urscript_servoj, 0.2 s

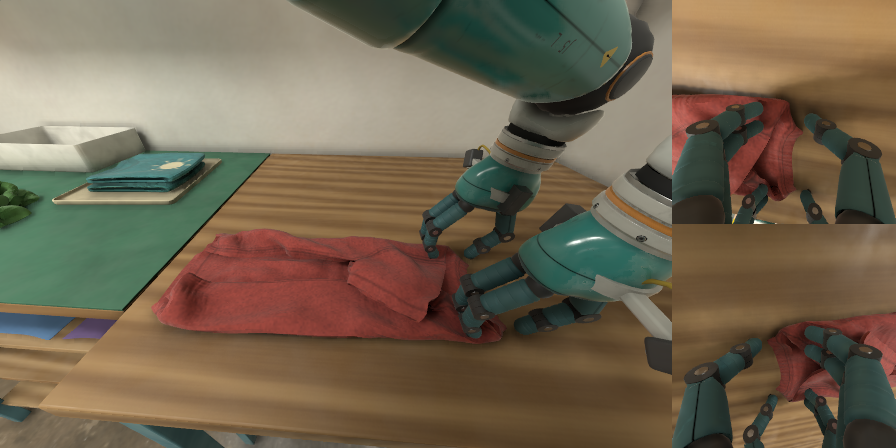R joints 66 64 -79 127 63 -66 -11, 353 -159 22, 13 15 -98, -5 99 15, 47, tips 0 -33 145, 12 31 146, -12 31 147. L joints 93 -13 -82 29 -101 82 -25, 475 -147 21, 9 15 -98, 5 -99 -15, 45, tips 0 32 145, 12 -31 147, -12 -31 146. Torso joints 483. Base. Head 6 36. Camera 194 9 255, 81 8 -58, 10 -100 0
servoj([1.1562, 1.1146, -1.3736, 2.2149, 1.0923, -1.1571, -0.1917]) # right
rq_move(160) # right
set_thumb([0.000, -0.033, 0.145]) # right
set_index([0.012, 0.031, 0.146]) # right
set_middle([-0.012, 0.031, 0.147]) # right
servoj([1.6236, -0.2195, -1.4386, 0.5147, -1.7658, 1.4226, -0.4430]) # left
rq_move(163) # left
set_thumb([0.000, 0.032, 0.145]) # left
set_index([0.012, -0.031, 0.147]) # left
set_middle([-0.012, -0.031, 0.146]) # left
set_torso([0.483])
set_base([0.000, 0.000, 0.0000])
set_head([0.0988, 0.6209])

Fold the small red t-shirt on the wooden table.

servoj([1.1430, 1.1162, -1.3691, 2.2120, 1.0862, -1.1257, -0.1954]) # right
rq_move(194) # right
set_thumb([0.000, -0.030, 0.146]) # right
set_index([0.012, 0.026, 0.146]) # right
set_middle([-0.012, 0.026, 0.147]) # right
servoj([1.6267, -0.2195, -1.4491, 0.5162, -1.7700, 1.4413, -0.4401]) # left
rq_move(180) # left
set_thumb([0.000, 0.027, 0.146]) # left
set_index([0.012, -0.026, 0.147]) # left
set_middle([-0.012, -0.026, 0.146]) # left
set_torso([0.482])
set_base([0.000, 0.000, 0.0001])
